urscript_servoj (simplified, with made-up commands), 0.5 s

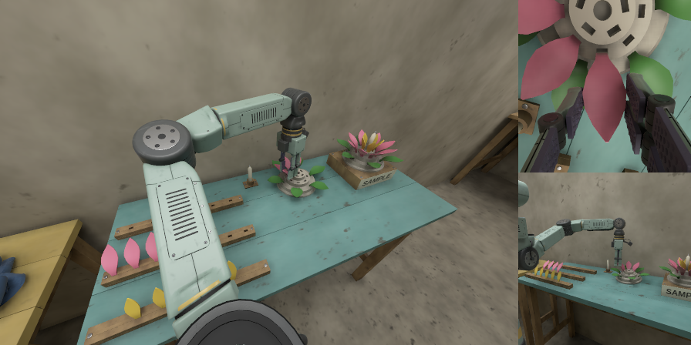R joints -20 111 89 90 66 92 -7, 693 -242 933, -6 0 -100, -89 -45 5, 37. Torso joints 610. Base. Camera 238 -20 1348, 74 -18 -65, -24 -97 0
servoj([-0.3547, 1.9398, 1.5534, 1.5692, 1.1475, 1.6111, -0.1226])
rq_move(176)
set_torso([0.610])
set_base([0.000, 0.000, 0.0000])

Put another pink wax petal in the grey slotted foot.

servoj([-0.3561, 1.9178, 1.5615, 1.5707, 1.1534, 1.5944, -0.1102])
rq_move(179)
set_base([0.000, 0.000, 0.0002])
